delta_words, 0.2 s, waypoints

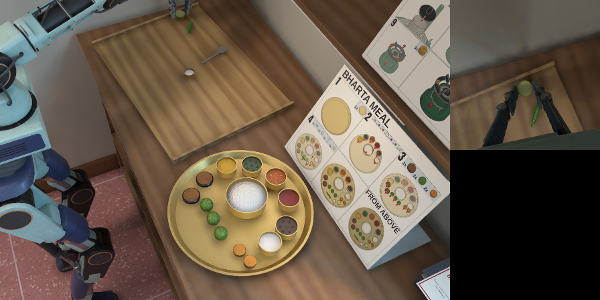R -167 1104 1495, -14 95 28, 91 1 41, 38. Base. Camera 1151, -1 79 62, 100 1 0

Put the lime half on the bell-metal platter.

R right 1 up 19 near 7 tipaway 0 close 2 B500500500
